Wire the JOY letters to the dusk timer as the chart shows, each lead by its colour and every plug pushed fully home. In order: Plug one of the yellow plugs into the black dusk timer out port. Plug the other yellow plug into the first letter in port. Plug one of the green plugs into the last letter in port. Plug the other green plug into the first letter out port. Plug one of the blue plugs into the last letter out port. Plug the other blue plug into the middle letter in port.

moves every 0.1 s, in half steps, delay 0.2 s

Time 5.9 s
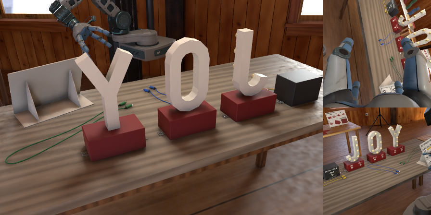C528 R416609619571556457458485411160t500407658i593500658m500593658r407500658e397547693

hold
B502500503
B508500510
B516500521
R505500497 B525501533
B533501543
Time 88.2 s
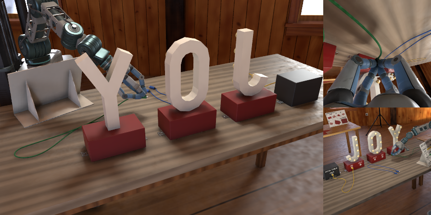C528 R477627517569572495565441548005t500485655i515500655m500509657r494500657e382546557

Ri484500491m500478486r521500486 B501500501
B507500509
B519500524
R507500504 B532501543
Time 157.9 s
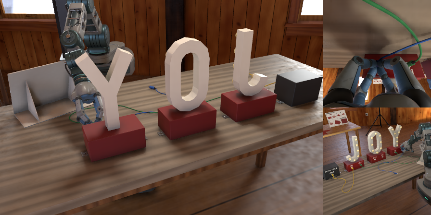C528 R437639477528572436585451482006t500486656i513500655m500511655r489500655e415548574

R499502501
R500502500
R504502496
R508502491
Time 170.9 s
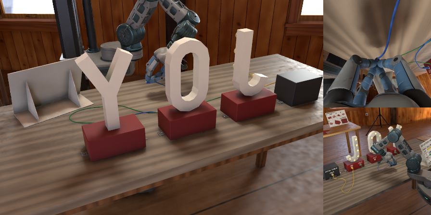C528 R483631563437576486459451423002t500484654i515500654m500505657r490500657e491542611

R508492453505446507500e475490501
R509492449506444505500e469488499
R509492446506444505500e467486500
R512492446506446505500e467486497
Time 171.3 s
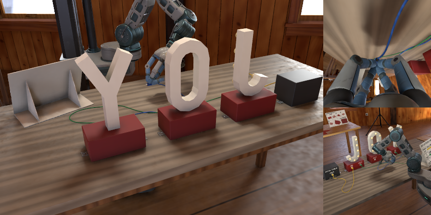C528 R485629554442574467490453412002t500484654i515500654m500505657r490500657e488540613

R514494446504446504500e462486495
R514494443504444504500
R514492443503444503500
R516492441501444501500
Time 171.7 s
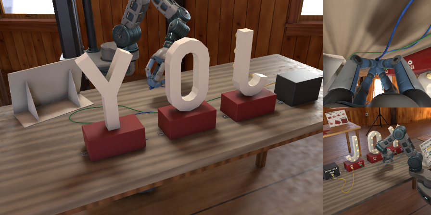C528 R488628541458574448532458415002t500484654i515500654m500505657r490500657e481538612

R513494441501444499500
R514494443501444496500
R514494443500444494500
R513494444498444493500
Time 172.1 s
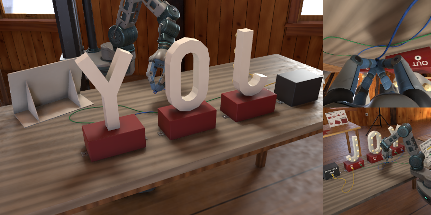C528 R492626528481575436563460434002t500484654i515500654m500505657r490500657e471535610

R512494448497446492500
R509494457495452490500
R508494467497458489500
R506494476498468490500
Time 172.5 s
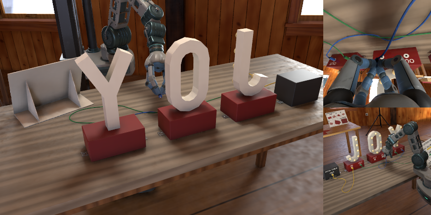C528 R496625517510574433582456464002t500484654i515500654m500505657r490500657e457533605

R502494483497478492500
R501498490497488494500t500521486i467500474m500461465r541500465
R500500497t500518489i470500479m500465470r537500470
Rt500513493i477500485m500471478r531500478
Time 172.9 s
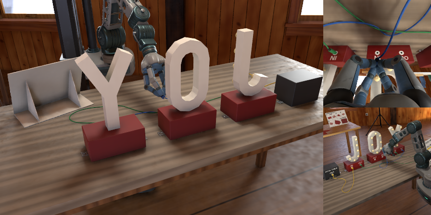C528 R498624512528571435585451482002t500484654i515500654m500505657r490500657e448533601

Rt500508496i485500491m500479485r523500485
Ri486500492m500479486
hold
hold
R501514499504498501500
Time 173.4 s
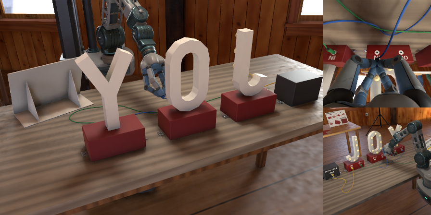C528 R498624512529571436585450483003t500484654i515500654m500506657r489500658e447534601

R504530493507496504500
R504544487510496504500
R506546484510496504500
R506542484510496504500t500509495i483500490m500476483r525500483
R508534483509496505500t500508496i485500491m500478485r523500485
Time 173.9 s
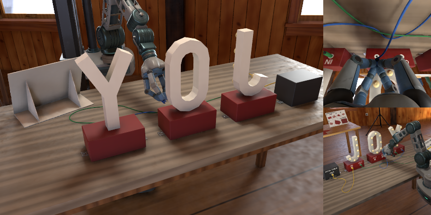C528 R498630510529574439586452483003t500484654i515500654m500506657r489500658e449535597

R506522484506498503500
R507512490
R503504494
hold
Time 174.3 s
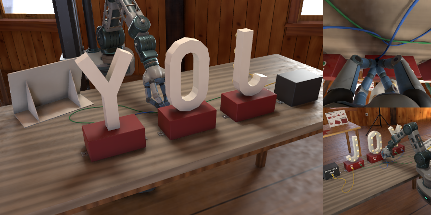C528 R499637507528579445588456482003t500484654i515500654m500506657r489500658e453539590

hold
hold
R501500499
R501500496
R503500494
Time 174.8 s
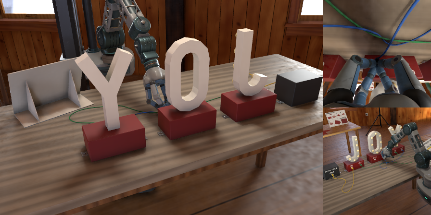C528 R500638506528579445588456482003t500484654i515500654m500506657r489500658e453540589

R501500496
R503500497
R503500497
R501498496
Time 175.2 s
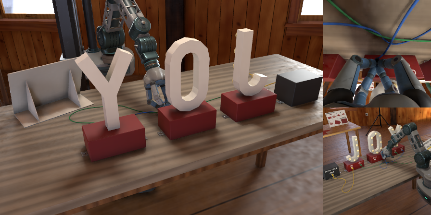C528 R500638505528579445588456482003t500484654i515500654m500506657r489500658e453540589

R501498496
R503500494499500499500t500509495i483500490m500476483r525500483
R503500494496500499500t500512493i479500486m500472479r530500479
R503498494t500515491i475500483m500468475r534500475
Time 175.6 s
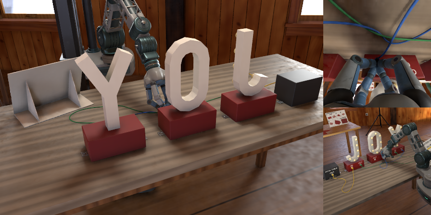C528 R501638505528579445588456482003t500484654i515500654m500506657r489500658e454541588

R504498493496500499500t500518489i471500479m500465471r537500471
Rt500520487i467500475m500462466r540500466
R504498490494500497500t500523484i464500471m500459461r543500461
R504496490
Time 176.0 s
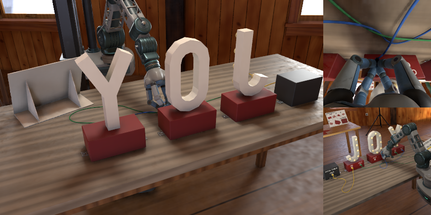C528 R501638504528578444588455482002t500484654i515500654m500506657r490500658e454541588

R505496488494500497500m500460462
R506496487
R506496484
R508494483
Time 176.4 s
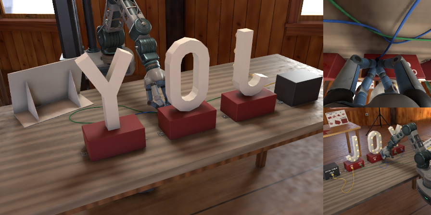C528 R501638504529577443587455483001t500484654i515500654m500505656r490500657e454541588

R509494481
R509494478
R510494477
R512494475
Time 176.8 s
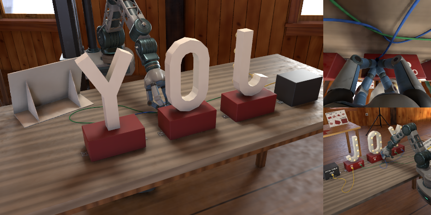C528 R501638504529577443587455483001t500485654i515500654m500505656r490500657e454541587

R513494474
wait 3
R513492474
hold
hold
R514492472
hold
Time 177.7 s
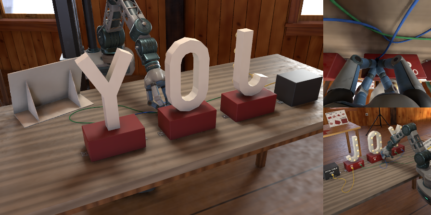C528 R501638503528577443588455482001t500485654i515500654m500505656r490500657e455542587

R513490471
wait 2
R506496487497500497500t500520488i468500476m500463468r539500468
R500500500500500500500t500518489i470500478m500465470r537500470
R499500504t500513493i477500485m500475480r527500480
Rt500502500i494500497m500498495r505500494
Rt500494503i507500503m500516501r490500500
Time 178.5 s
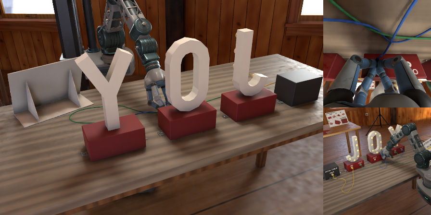C528 R501638504528577443587455482001t500485654i515500654m500505656r490500657e454541588

Rt500492503i509500503m500517501r488500500
Rt500492503i510500503m500514502
Rt500494502i508500502r490500502
R500500497t500499501i503500501m500506502r491500503
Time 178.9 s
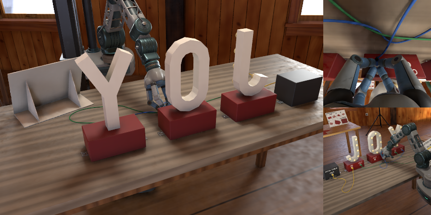C528 R501638504528577443588455482017t500480656i519500656m500516656r485500655e454541588

Rt500501500i499500500m500506502r491500503
R499500501496500499500m500506502r491500504
R497502506494502497500m500506502r490500504
R496504510493504496500i499500500m500505502
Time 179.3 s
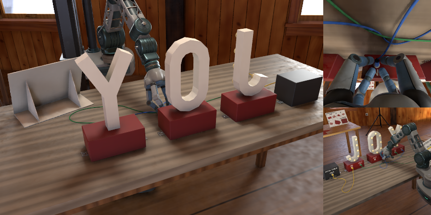C528 R501638505528578444588455482025t500476658i525500658m500520656r481500655e454541588

R496506513491504495500m500502501r493500503
R496506513490504496500m500499500
R496506513491504498500m500498499r502500499
R498504509m500498499r505500498
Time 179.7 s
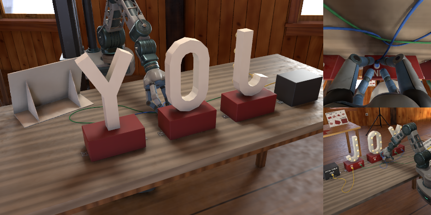C528 R500639506529574439586452483030t500476658i523500657m500526658r473500659e454540590

Rr505500498
R499500501500500500500m500499500
Rt500506499i494500500m500494500r507500499
Ri490500500m500489500r511500500
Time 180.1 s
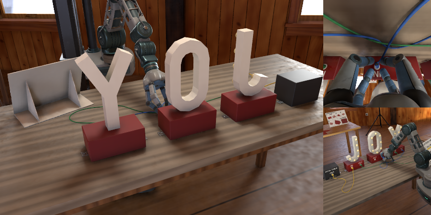C528 R499640508529571436585450483028t500476658i523500657m500524657r476500658e455540590

Rt500506500i495500500m500495500r505500500
Rt500504501i494500500m500495500r505500500
Rt500503499i494500497m500496498r505500498
Rt500510495i483500492m500485493r515500493
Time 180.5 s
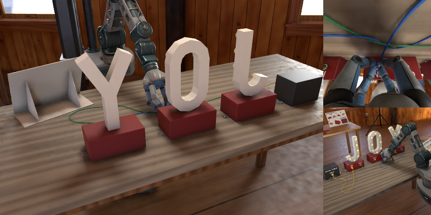C528 R499640508529571436585450483015t500482657i518500658m500516658r483500658e455540591

Rt500517490i473500484m500476486r524500486
Rt500520488i470500480m500474482r527500482
Rt500515492i476500485m500481488r520500487
Rt500510495i482500490m500487493r514500492
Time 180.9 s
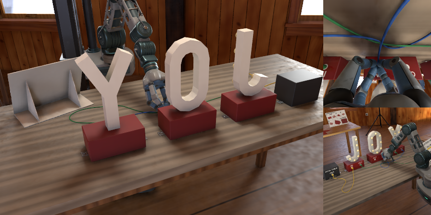C528 R499640508529571436585450483004t500486656i513500657m500509655r490500655e455540591

Rt500506497i488500494m500493496r508500495
Rt500503499i493500497m500498499r504500498
hold
hold
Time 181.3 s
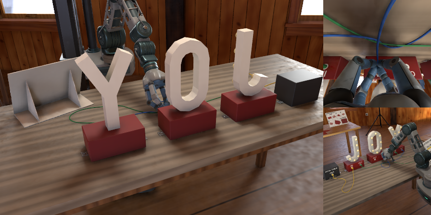C528 R499640508529571436585450483004t500486656i513500657m500509655r490500655e455540591

R504500496
R504500493
R507500490
R506500487
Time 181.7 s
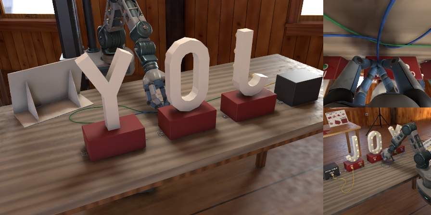C528 R499640508528571436585450483006t500485657i514500657m500510655r489500656e455540591

R506500487i490500495m500495497r506500497
R506498487t500506497i489500494m500494497r507500496
R508498485t500507497i488500494m500492497r508500496
R509498484t500507496i487500493m500491496r509500495
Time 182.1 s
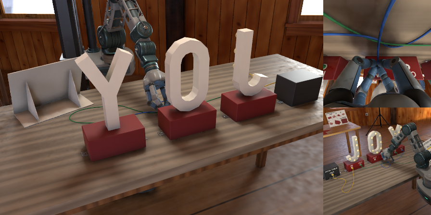C528 R499640507528571436585451483006t500485657i514500657m500510655r489500656e455540590

R509498481t500508496i486500493m500490495r511500495
R508498480t500509496i484500492m500489494r512500494
R508498480t500510495i483500491m500488493r513500493
R509500478t500511495i482500490m500487493r514500492
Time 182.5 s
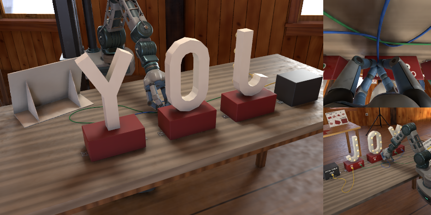C528 R500640507528572436585451483005t500485657i514500657m500509655r489500655e456540590

Rt500512494i481500489m500486492r515500491
Ri480500489r516500491
Rt500513493i479500488m500484491r517500490
Rt500514493i478500487m500483490r518500489
Rt500514492i477500486m500482489r519500488
R508498480t500515492i476500485m500481488r520500487
R509498478t500516491i475500484m500481487r521500486
R510498477i474500483m500480486r522500486
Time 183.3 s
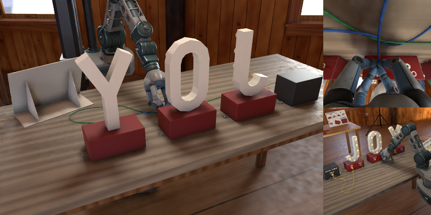C528 R500640506528572437586451483004t500485656i513500657m500509655r490500655e456541589

R509496476t500517491i473500483m500479486r523500485
R510496474t500518490i472500482m500478485r524500484
hold
hold
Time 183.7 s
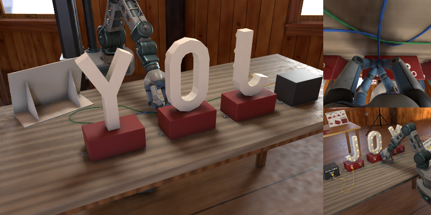C528 R500640506528572437586451482004t500485656i513500657m500508654r490500655e456541589

R508498483
R504500490
R501500496
R499500501
R499500501
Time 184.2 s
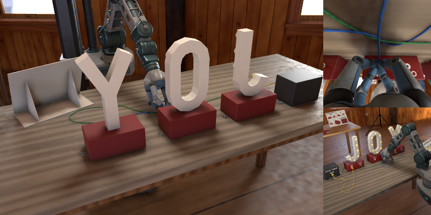C528 R500640506528572437585451483004t500485656i513500657m500508655r490500655e456540589

hold
R501500496t500513493i479500487m500484490r517500489
R504498490t500512494i480500488m500485491r516500490
Rt500508496i486500492m500491495r510500494
